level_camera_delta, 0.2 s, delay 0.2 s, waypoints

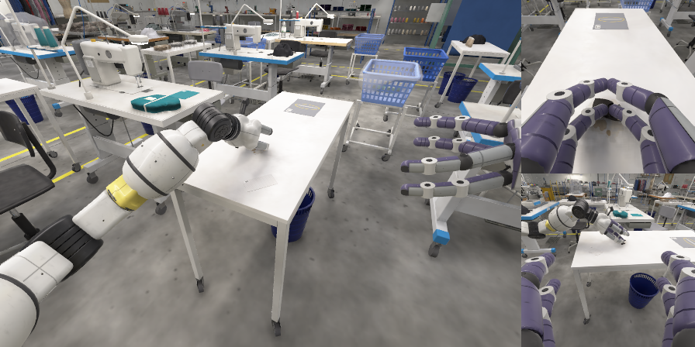R 379 291 486, -79 30 53, 54 -4 84, 202, tips 29 -117 235, 29 116 235, -29 116 235, -29 -116 235. L -3 456 879, 41 53 75, 88 0 -48, 0, tips 29 8 235, 29 -10 236, -29 -11 236, -29 14 235. Camera 1265, 0 59 81, 100 0 0

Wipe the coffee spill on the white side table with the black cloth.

R500500500 L493466494500500500500t500470484i500546473m500544475r500456476
